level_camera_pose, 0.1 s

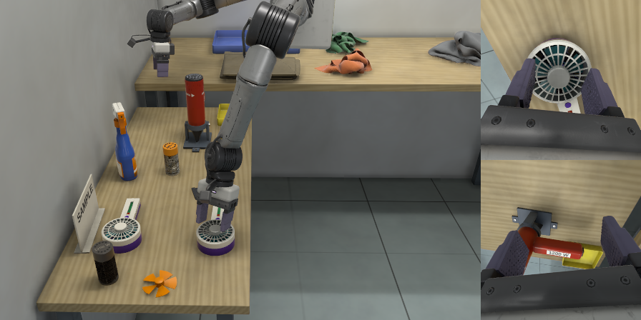R -294 587 1623, -7 99 -10, -28 8 96, 94. L -75 750 949, -16 94 -29, -88 -1 47, 60. Base. Camera 830, 0 51 86, 100 1 0
R427647656493599490472508596094 L481688487484594471412499547060 B500500500

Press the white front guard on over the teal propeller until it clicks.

L482677490484594471412499547060
